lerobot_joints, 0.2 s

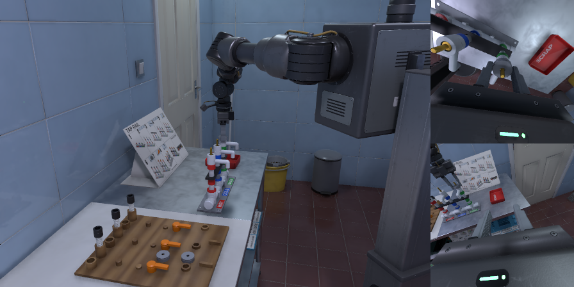R joints 81 54 -124 105 20 -7 -104, 604 -215 294, 66 67 -35, 71 -70 0, 48. L joints 93 13 -126 56 -61 21 24, 654 239 223, 0 0 -100, 92 -40 0, 40. Torso joints 932. Camera -646 788 682, 88 -35 -33, -37 -93 -1
{"right_j1.pos": 80.5, "right_j2.pos": 53.9, "right_j3.pos": -123.7, "right_j4.pos": 105.2, "right_j5.pos": 20.2, "right_j6.pos": -7.2, "right_j7.pos": -104.0, "right_grip.pos": 43, "left_j1.pos": 92.9, "left_j2.pos": 13.2, "left_j3.pos": -126.2, "left_j4.pos": 56.1, "left_j5.pos": -60.8, "left_j6.pos": 21.3, "left_j7.pos": 24.0, "left_grip.pos": 36, "t1.pos": 932.0}

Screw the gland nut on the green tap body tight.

{"right_j1.pos": 80.6, "right_j2.pos": 54.0, "right_j3.pos": -123.6, "right_j4.pos": 105.3, "right_j5.pos": 20.1, "right_j6.pos": -7.2, "right_j7.pos": -104.0, "right_grip.pos": 43, "left_j1.pos": 93.8, "left_j2.pos": 13.2, "left_j3.pos": -128.5, "left_j4.pos": 57.5, "left_j5.pos": -58.8, "left_j6.pos": 22.4, "left_j7.pos": -5.3, "left_grip.pos": 27, "t1.pos": 931.1}
